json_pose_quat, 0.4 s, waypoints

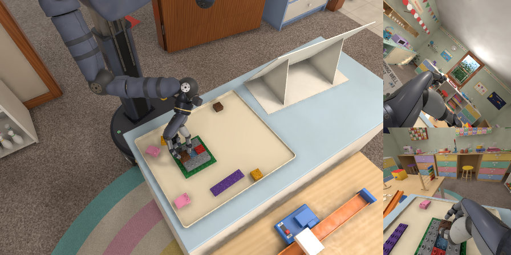R 573 -216 861, 61 -16 -78, -27 -96 -2, 13, tips 16 28 124, 16 67 125, 6 44 69, -10 41 60, -22 40 54. L 487 211 1283, 52 -86 -1, -84 -51 -18, 96, tips 15 12 123, 21 -106 124, 4 -106 125, -13 -107 122, -28 -104 102. Camera 906 -481 1662, -40 38 -84, 72 70 -3
{"right": {"position": [0.573, -0.216, 0.861], "rotation": [0.037, 0.933, -0.131, 0.332], "gripper": 0.013, "thumb": [0.016, 0.028, 0.124], "index": [0.016, 0.067, 0.125], "middle": [0.006, 0.044, 0.069], "ring": [-0.010, 0.041, 0.060], "little": [-0.022, 0.040, 0.054]}, "left": {"position": [0.487, 0.211, 1.283], "rotation": [0.288, 0.586, -0.405, 0.640], "gripper": 0.096, "thumb": [0.015, 0.012, 0.123], "index": [0.021, -0.106, 0.124], "middle": [0.004, -0.106, 0.125], "ring": [-0.013, -0.107, 0.122], "little": [-0.028, -0.104, 0.102]}}

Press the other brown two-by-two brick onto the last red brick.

{"right": {"position": [0.567, -0.201, 0.876], "rotation": [0.022, 0.938, -0.087, 0.334], "gripper": 0.029, "thumb": [0.015, 0.016, 0.124], "index": [0.015, 0.078, 0.125], "middle": [0.006, 0.043, 0.074], "ring": [-0.010, 0.040, 0.063], "little": [-0.021, 0.039, 0.060]}, "left": {"position": [0.485, 0.212, 1.284], "rotation": [0.288, 0.585, -0.406, 0.641]}}
